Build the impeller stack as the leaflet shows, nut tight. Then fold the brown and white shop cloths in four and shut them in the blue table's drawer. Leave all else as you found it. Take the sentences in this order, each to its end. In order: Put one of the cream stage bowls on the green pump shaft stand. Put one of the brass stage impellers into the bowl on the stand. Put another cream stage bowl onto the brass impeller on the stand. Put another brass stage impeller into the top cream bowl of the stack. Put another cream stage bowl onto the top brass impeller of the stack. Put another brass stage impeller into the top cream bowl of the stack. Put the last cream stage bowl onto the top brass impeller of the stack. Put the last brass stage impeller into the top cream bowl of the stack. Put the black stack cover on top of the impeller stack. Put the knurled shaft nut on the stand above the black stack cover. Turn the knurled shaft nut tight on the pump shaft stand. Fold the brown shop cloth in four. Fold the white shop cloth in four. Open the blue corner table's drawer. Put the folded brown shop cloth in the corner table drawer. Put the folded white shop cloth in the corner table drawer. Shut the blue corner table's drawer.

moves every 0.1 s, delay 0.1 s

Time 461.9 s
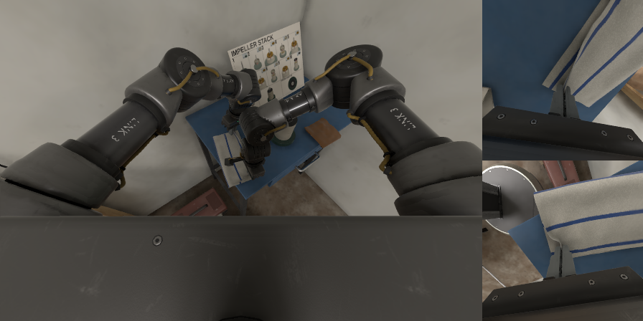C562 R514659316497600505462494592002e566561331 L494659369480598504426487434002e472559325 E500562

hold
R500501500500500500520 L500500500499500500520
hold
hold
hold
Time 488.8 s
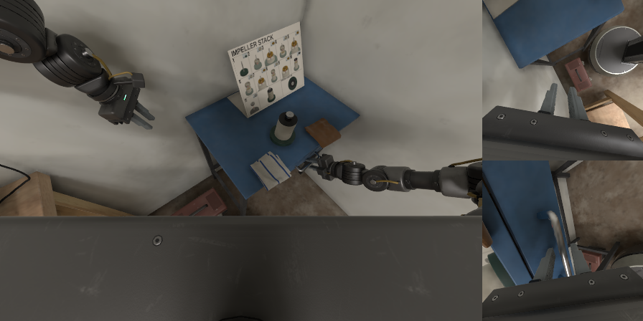C562 R590684341459571557541571443031e648585276 L434602335521597514494516402022e368524294 E500562

hold
hold
hold
hold
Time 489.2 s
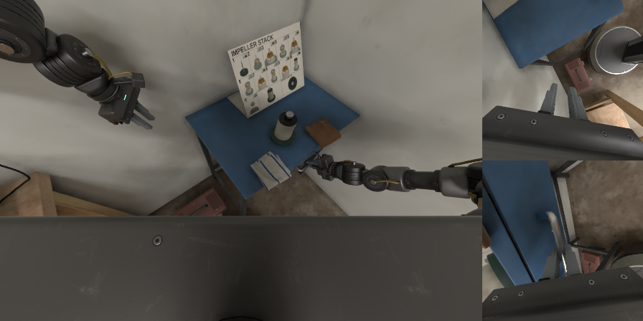C563 R590684340459571557542571443012e648585276 L434602335521597514494516402022e367524294 E500562

R500499500
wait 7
R500498500
hold
hold
R500498499
R501498498
R503498496
R504498494
R505498493
R505498493
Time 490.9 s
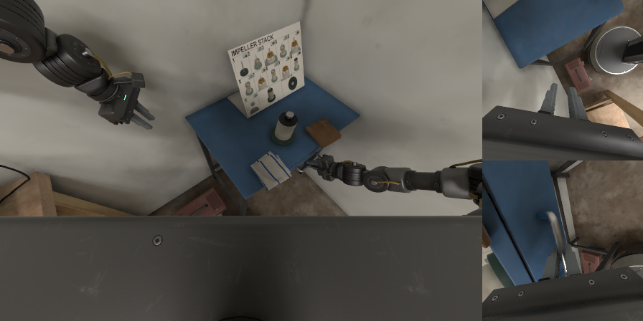C563 R590684339459571557542571443012e648584275 L434602335521597514494516401022e368524293 E500562

R505498493
R505498493
R505498493
R505498493
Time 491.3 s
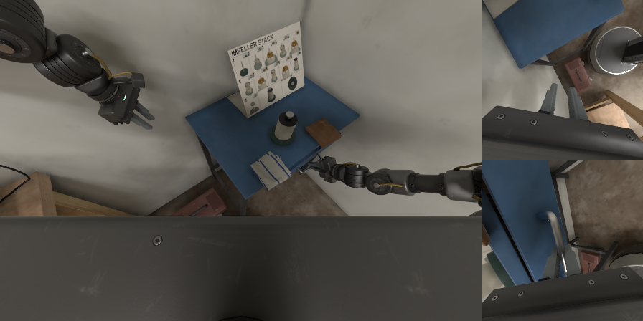C563 R592684337459571557542571443012e649584274 L434602335521597514494516402022e367524293 E500562

R505498493
R505498494
R504498494
R503498495
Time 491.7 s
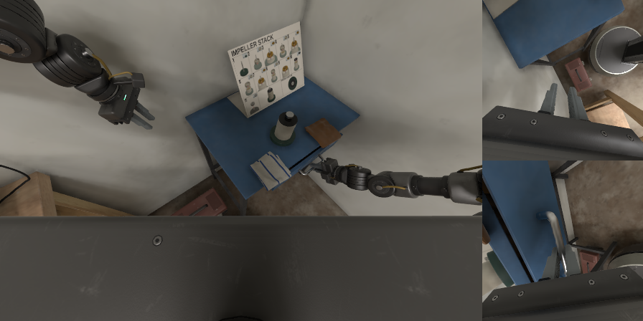C563 R593684335459571557542571443012e650584272 L434602335521597514494516402022e367524293 E500562

R502498497
hold
hold
R503498496
R505498493
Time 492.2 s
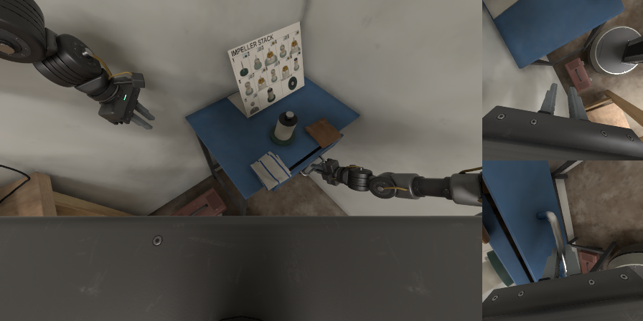C563 R594684335459571557542571443012e651583271 L434602335521597514494516402022e368524293 E500562

R508498488
R511498484
R513498481500501500500
R514498480e507492489
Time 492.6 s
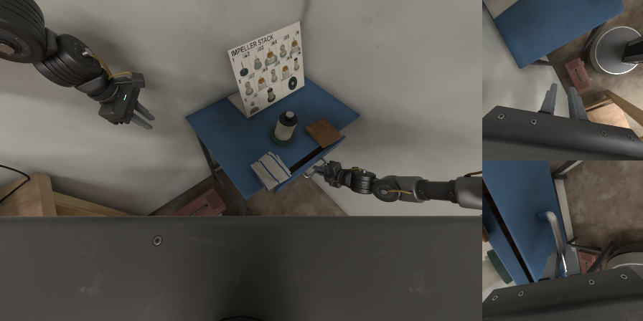C563 R596684331459571557542571443012e652582269 L434602335521597514494516401022e367524293 E500562

R514498479
R513497480
R513497479
R513497479
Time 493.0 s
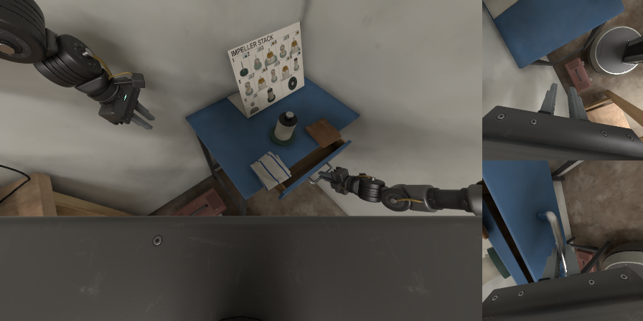C563 R601684324459570558541571443012e654580264 L434602335521597514494516401022e367524293 E500562

R513497479
R513497479
R513497479
R513497479
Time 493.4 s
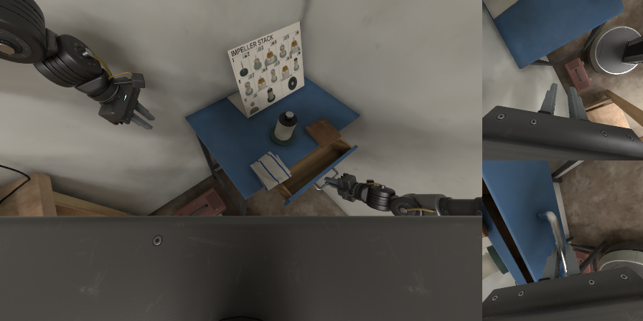C563 R607684316459570558541571443012e656578259 L433602335521597514493516401022e367524293 E500562

R513497479
R512497479
R512497479499501500500
R510497481
